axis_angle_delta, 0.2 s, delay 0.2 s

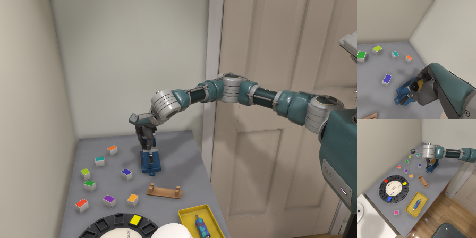R 603 -320 977, 1 0 -100, 49 -87 0, 14, tips 15 27 124, 16 66 126, 7 45 63, -10 42 56, -22 42 51. Base. Camera 618 596 1610, -12 -85 -50, -99 14 1

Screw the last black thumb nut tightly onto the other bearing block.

position: -0.9 0.2 4.0; rotation: -0.38 0.57 -0.72 0.2; gripper: 3.2; thumb: 0.1 -1.5 0.0; index: -0.1 1.6 0.0; middle: 0.0 -0.2 0.7; ring: 0.0 -0.1 0.6; little: 0.1 -0.2 0.5
base: 0.0 0.0 0.0
